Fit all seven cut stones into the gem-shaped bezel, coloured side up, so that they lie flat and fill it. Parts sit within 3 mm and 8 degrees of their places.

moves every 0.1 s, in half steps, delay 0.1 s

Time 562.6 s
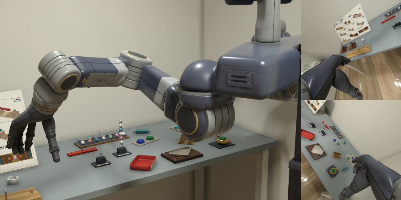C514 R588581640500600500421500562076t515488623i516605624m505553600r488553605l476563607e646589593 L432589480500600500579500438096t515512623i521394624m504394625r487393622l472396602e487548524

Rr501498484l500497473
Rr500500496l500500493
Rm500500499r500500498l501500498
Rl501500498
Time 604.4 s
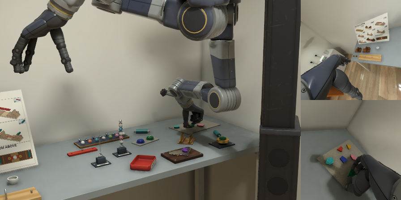C514 R543643692500600500562500579012t517528606i518565608m506545564r490542557l478541552e564589601 L438539488500600500596500472096t515512623i521394624m504394625r487393622l472396602e473498550

R499482483500470500500
R498482477500466500500
R497482475500464500500
R497482475500464500500
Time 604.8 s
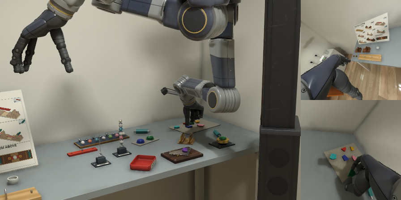C514 R542639688500600500542500591012t517528606i518565608m506545564r490542557l478541552e562587592 L438539487500600500596500472096t515512623i521394624m504394625r487393622l472396602e473498550

R496484476500462500500
R496486476500462500500
R497488475500462500500e494486464
R497488475500462500500
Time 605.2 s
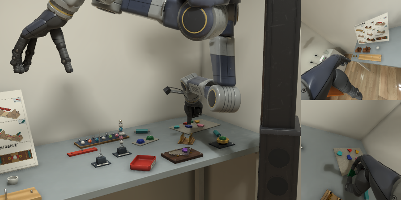C514 R541636682500600500515500599012t517528606i518565608m506545564r490542557l478541552e560584582 L438539487500600500596500472096t515512623i521394624m504394625r487393622l472396602e473498550

R496490476500462500500
R496490476500462500500
R497490475500462500500
R499492476500462500500
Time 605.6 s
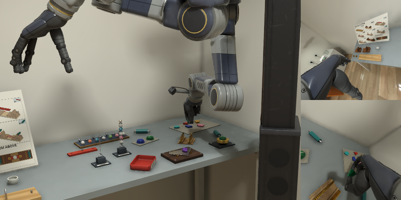C514 R540634677500600500486500599012t517528606i518565608m506545564r490542557l478541552e561582576 L438539487500600500596500472096t515512623i521394624m504394625r487393622l472396602e473498550

R498494477499462502500
R496494476499462502500
R496492476500462500500
R496494476500462500500
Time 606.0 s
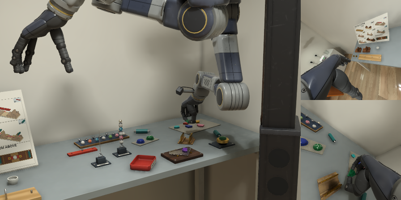C514 R539632672500600500458500591012t517528606i518565608m506545564r490542557l478541552e566580573 L438539487500600500596500472096t515512623i521394624m504394625r487393622l472396602e473498550

R496496476500462500500
R498496477500462500500e508500503
R499496476500462500500
R498496477500462500500
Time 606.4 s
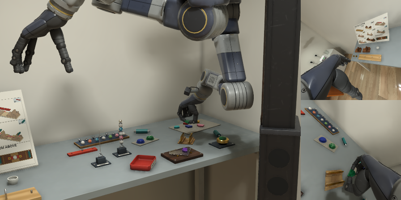C514 R538631667500600500434500575012t517528606i518565608m506545564r490542557l478541552e569580573 L438539487500600500596500472096t515512623i521394624m504394625r487393622l472396602e473498550

R496496476500462500500
R498496477500462500500
R498498477498464499500
R496500476497464501500
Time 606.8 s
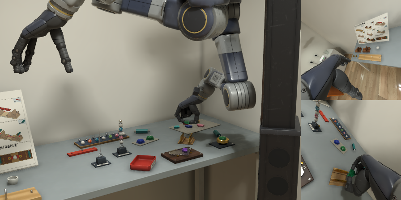C514 R536630661500600501415500553012t517528606i518565608m506545564r490542557l478541552e571580574 L438539487500600500596500472096t515512623i521394624m504394625r487393622l472396602e473498550

R496498476499462502500
R498498477500462500500
R498500477500462500500
R496500476500462500500
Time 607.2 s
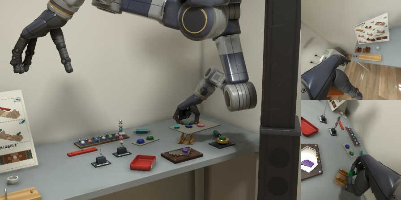C514 R535630656500600500404500526012t517528606i518565608m506545564r490542557l478541552e573581577 L438539487500600500596500472096t515512623i521394624m504394625r487393622l472396602e473498550

R496500476500464500500
R497502475498464499500e495508516
R499502476498462499500
R498502477500462500500
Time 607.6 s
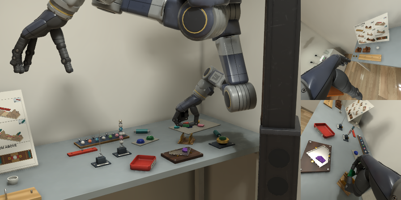C514 R534630651500600500400500498012t517528606i518565608m506545564r490542557l478541552e573583580 L438539487500600500596500472096t515512623i521394624m504394625r487393622l472396602e473498550

R496502476499462502500
R496502476499462502500
R496504476500462500500
R497506475500464500500
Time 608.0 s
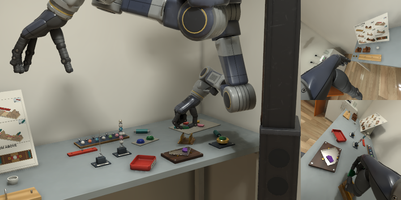C514 R533631646500600500405500469012t517528606i518565608m506545564r490542557l478541552e574584584 L438539487500600500596500472096t515512623i521394624m504394625r487393622l472396602e473498550

R497504475500464500500
R497504475500462500500
R495506474498462499500
R495508474498462499500
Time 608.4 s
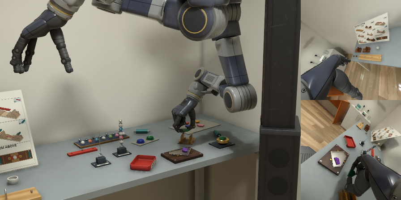C514 R532632640500600500418500443012t517528606i518565608m506545564r490542557l478541552e575585587 L438539487500600500596500472096t515512623i521394624m504394625r487393622l472396602e473498550

R496508476500462500500
R497510475500464500500
R496510472500464500500
R495512474500462500500
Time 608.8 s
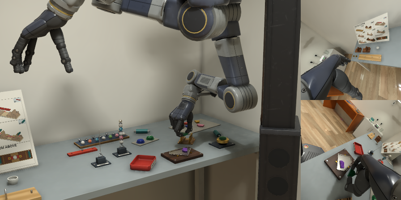C514 R530634634500600500437500422012t517528606i518565608m506545564r490542557l478541552e576586590 L438539487500600500596500472096t515512623i521394624m504394625r487393622l472396602e473498550

R497514475500462500500
R496514476499466502500
R496514479499472502500
R499512483500478500500
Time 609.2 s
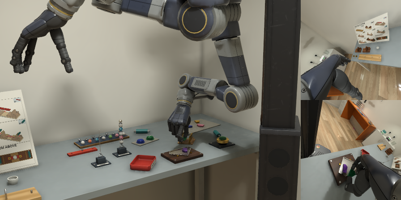C514 R529638629500600500460500408012t517528606i518565608m506545564r490542557l478541552e577586592 L438539487500600500596500472096t515512623i521394624m504394625r487393622l472396602e473498550

R500512486500484500500
R500516488500490500500
R500518493
R500514496
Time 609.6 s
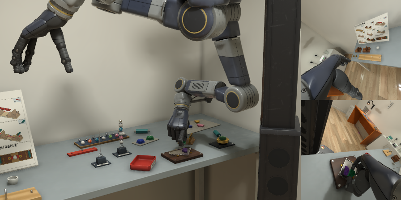C514 R529641626500600500471500404012t517528606i518565608m506545564r490542557l478541552e578586593 L438539487500600500596500472096t515512623i521394624m504394625r487393622l472396602e473498550

R501508498
R501504498
R502502501
hold
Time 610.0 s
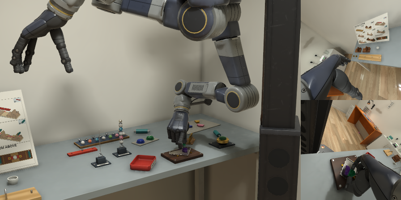C514 R528643626500600500471500404012t517528606i518565608m506545564r490542557l478541552e578586593 L438539487500600500596500472096t515512623i521394624m504394625r487393622l472396602e473498550

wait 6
R501500498
R501500498506500499500
R503500499515500495500
R504500500518498494500
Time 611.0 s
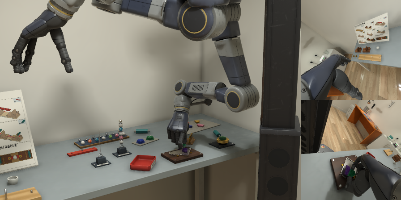C514 R528643626500600502470502404012t517528606i518565608m506545564r490542557l478541552e578586593 L438539487500600500596500472096t515512623i521394624m504394625r487393622l472396602e473498550

R504504498511498497500
R501506498
R502506501
R502506501
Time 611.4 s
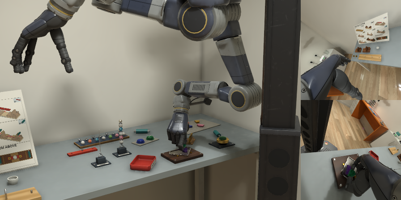C514 R529644626503599510471511405012t517528606i518565608m506545564r490542557l478541552e581585592 L438539487500600500596500472096t515512623i521394624m504394625r487393622l472396602e473498550

hold
R503506499
R504508500
R503510502t499502499i500497499
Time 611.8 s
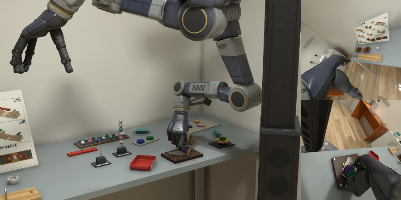C514 R529644626503599510472510405013t518527607i518565607m506545564r490542557l478541552e581585592 L438539487500600500596500472096t515512623i521394624m504394625r487393622l472396602e473498550

Rt500501500i500500501
Rt500499500i500501501
Rt500497500i500503501
Rt499497500
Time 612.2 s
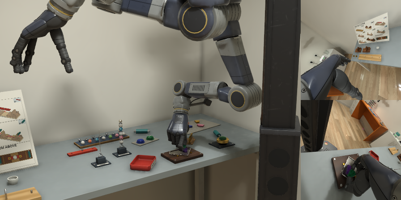C514 R529644626503600510472510405013t518527607i518565606m506545564r490542557l478541552e581585592 L438539487500600500596500472096t515512623i521394624m504394625r487393622l472396602e473498550

hold
Rt499499500i499504503
R506506506
R506506509i499505504
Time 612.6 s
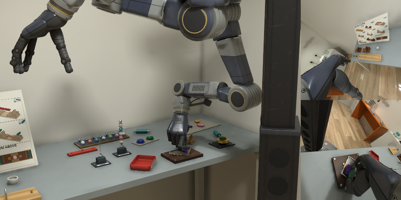C514 R529645626503599510472510405017t517524607i518566605m506545564r490542557l478541552e581585592 L438539487500600500596500472096t515512623i521394624m504394625r487393622l472396602e473498550

hold
R504508505i499503504
Ri499503504
hold
Ri499503504
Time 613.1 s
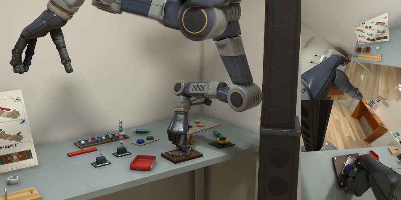C514 R529644627503600509472510405018t517524607i517569606m506545564r490542557l478541552e580585592 L438539487500600500596500472096t515512623i521394624m504394625r487393622l472396602e473498550

hold
Ri499503504
hold
R503508502
R502502501
R501498498i500503504
R501494498
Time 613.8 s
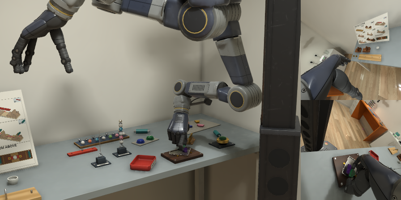C514 R529644627503600509472510405018t517524607i517569608m506545564r490542557l478541552e580586592 L438539487500600500596500472096t515512623i521394624m504394625r487393622l472396602e473498550

R502492497
R502494497i500501500e510498506
Ri500499498m500499502r500499502l500500501e518498516
Rt500501499i500498497m500499505r500499504l501498503e520498522
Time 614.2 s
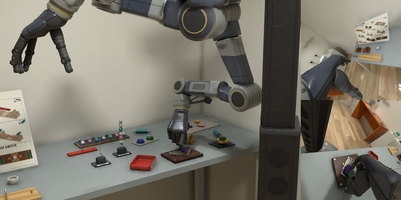C514 R529643627503599510472511405020t517523607i517571611m506545564r490542557l478541552e582585593 L438539487500600500596500472096t515512623i521394624m504394625r487393622l472396602e473498550

Rm500499507e521498523
Rm500500506l500499502e521498523
Rm500500505r500500502l500500502e520496524
Rr500500502e521496527
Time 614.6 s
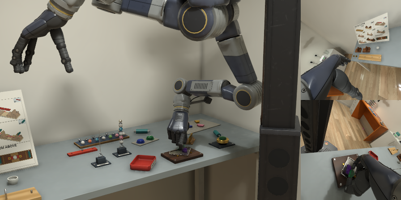C514 R529643627503599510472511405017t517524606i517569608m506544571r490541561l479539555e586585597 L438539487500600500596500472096t515512623i521394624m504394625r487393622l472396602e473498550

Rm500500502r500500502e522494530
Rr500500502l500500502e523494531
Rr500500502e524492534
Rr500500502e525492536
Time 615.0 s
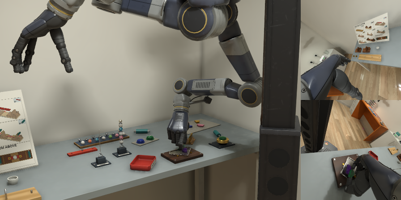C514 R529643627503599510471511405017t517525606i517569608m506544574r490541563l478539557e592583603 L438539487500600500596500472096t515512623i521394624m504394625r487393622l472396602e473498550

Rl501500501e524490541
Rr500499501l501500501e525488544
Re523484547
Rr500500501e522482551
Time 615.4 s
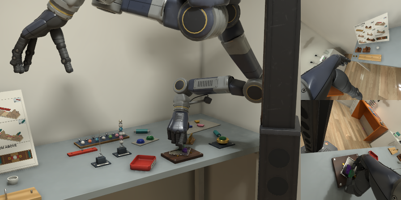C514 R529643627503599510472511405017t517525606i517569608m506544574r490541565l479539559e597581612 L438539487500600500596500472096t515512623i521394624m504394625r487393622l472396602e473498550

Re522480556
Re518476558
Re517474560
Re513472562
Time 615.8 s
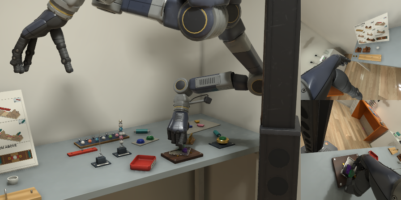C514 R529643627503599510471511405017t517525606i517569608m506544574r490540566l479539559e602576624 L438539487500600500596500472096t515512623i521394624m504394625r487393622l472396602e473498550

Re509468565
Re504466566
Rt500499500i499501500e499464566
R501494498498500499500t500497500i499503500e493474552
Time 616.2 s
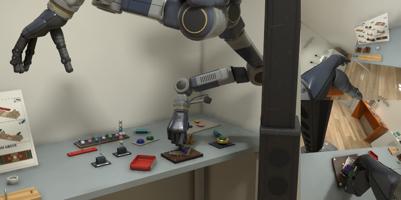C514 R529643627503599510472511405017t517525606i517569608m506544574r490540566l479539559e604570638 L438539488500600500596500472096t515512623i521394624m504394625r487393622l472396602e473498550

R500482500496500495500e488488530
R497482501492498486500i500502500
R496492500489498477500
R493500500487498471500
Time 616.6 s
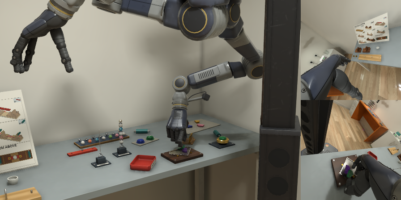C514 R529640627509599507473509404021t517522606i517572608m506544574r490540566l479539559e601566647 L438539488500600500596500472096t515512623i521394624m504394625r487393622l472396602e473498550

R490502501484496469500
R491500499484496469500
R493500500486496470500
R496500500488498474500
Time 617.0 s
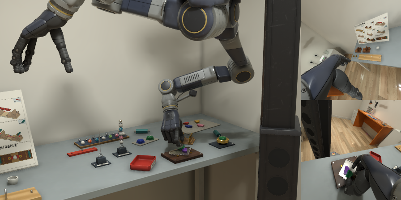C514 R527640627531595496476504403021t517522606i517572608m506544574r490540566l479539559e588571651 L438539488500600500596500472096t515512623i521394624m504394625r487393622l472396602e473498550

R497500498491498480500
R498500499495498490500
R500500500496500495500
R501498498499500497500
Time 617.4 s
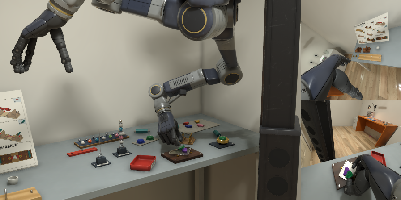C514 R527640627545589490479500402021t517522606i517572608m506544574r490540566l479539559e578573653 L438539488500600500596500472096t515512623i521394624m504394625r487393622l472396602e473498550

hold
hold
R503502499
R504508498501494506500
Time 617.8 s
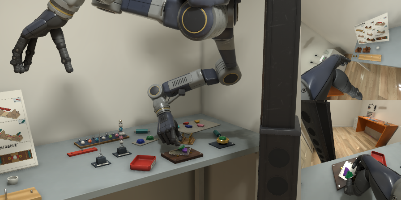C514 R527640627547588489479500402021t517522606i517572608m506544574r490540566l479539559e577573654 L438539488500600500596500472096t515512623i521394624m504394625r487393622l472396602e473498550

R507514493502490508500
R509516494
R509516496
R508512498
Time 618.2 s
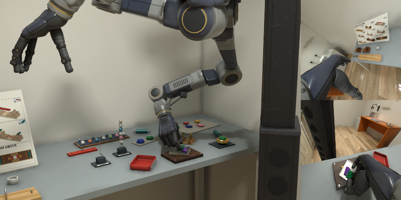C514 R528643626544590492483500401021t517522606i517572608m506544574r490540566l479539559e578573653 L438539488500600500596500472096t515512623i521394624m504394625r487393622l472396602e473498550

R506508499
hold
hold
Rt500504500i500496500
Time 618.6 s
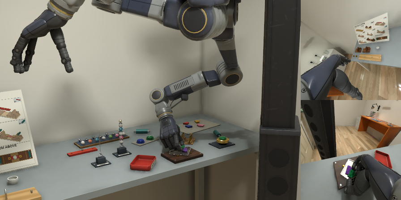C514 R529645626544590492483500401021t517522606i517572608m506544574r490540566l479539559e578574652 L438539488500600500596500472096t515512623i521394624m504394625r487393622l472396602e473498550

Ri500495500
Rt501504500i501495500
Ri501495500
Rt501502500i501495500
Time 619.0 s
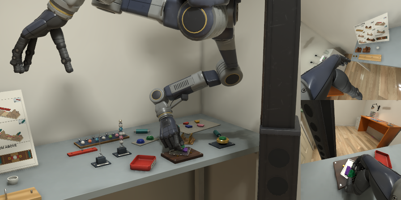C514 R529645626544590492483500401015t517526606i517567608m506544574r490540566l479539559e578574652 L438539488500600500596500472096t515512623i521394624m504394625r487393622l472396602e473498550

Rt500502500i500495500
Rt499499500i500499499
Rt499501499i500498498m500500498r500500498l500500499
Rt500502499i501497498m500500497r500500497l500500497
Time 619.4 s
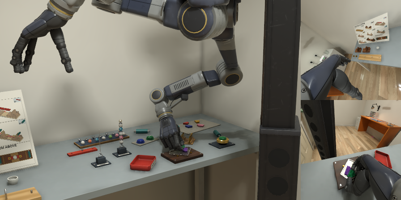C514 R529645626544590492483500401013t517526606i518565608m506544574r490540566l479539559e578574652 L438539488500600500596500472096t515512623i521394624m504394625r487393622l472396602e473498550

R503496499t500504499i500496499m500500497
R503492499m500500497r500500497
R501488498m500500497r500500497l501501498
R501488498501500503500i501495498m500500497l501501498
